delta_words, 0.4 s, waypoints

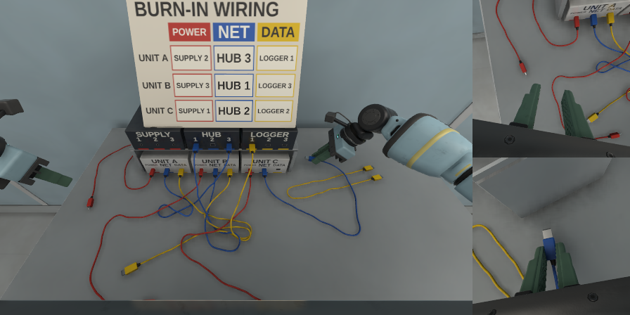R 271 498 447, -48 87 13, 25 0 97, 14. L -383 343 250, 10 95 30, 94 1 -34, 30. Base. Head 0 48. Camera 546, 0 74 67, 100 0 0

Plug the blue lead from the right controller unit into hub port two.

R left 19 up 113 near 76 cw 19 close 14 L right 0 B500500500
